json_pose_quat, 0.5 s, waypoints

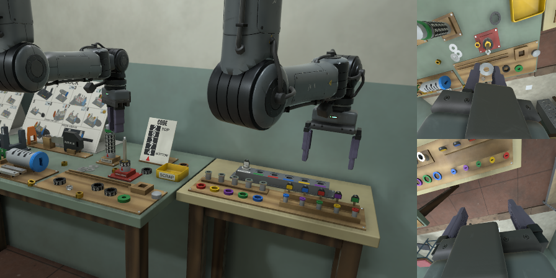R 394 -345 994, 0 0 -100, 0 -100 0, 94. L 391 296 975, 0 0 -100, -40 -91 0, 30. Base. Camera -416 -399 1244, 87 40 -27, 43 -90 5
{"right": {"position": [0.394, -0.345, 0.994], "rotation": [0.000, 1.000, 0.000, 0.000], "gripper": 0.094}, "left": {"position": [0.391, 0.296, 0.975], "rotation": [0.001, 0.978, -0.206, 0.001], "gripper": 0.030}, "base": [0.000, 0.000, 0.000]}

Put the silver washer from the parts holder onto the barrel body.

{"left": {"position": [0.418, 0.286, 0.984], "rotation": [0.001, 0.981, -0.193, 0.001], "gripper": 0.000}}
